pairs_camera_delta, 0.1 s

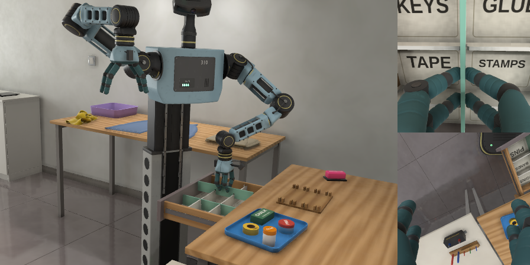R -235 -138 1299, -5 97 22, 85 -8 52, 112, tips 19 -66 131, 19 66 131, -19 66 131, -19 -66 131. L 112 243 1787, 0 97 25, -50 22 -84, 0, tips 19 7 131, 19 -8 131, -19 -8 131, -19 7 130. Base. Camera 1411, 5 -98 -22

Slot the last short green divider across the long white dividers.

R: position x=+0 y=+0 z=+0 rotation rx=-0.1 ry=+0.0 rz=+0.0 | L: position x=+1 y=+25 z=+5 rotation rx=+0.3 ry=-0.2 rz=+0.8 grip=+1 thumb thumb_x=+0 thumb_y=-15 thumb_z=-8 index index_x=+0 index_y=+25 index_z=-15 middle middle_x=+0 middle_y=+20 middle_z=-10 ring ring_x=+0 ring_y=-17 ring_z=-9 | base forward=+0 left=+0 turn_left=+0.0
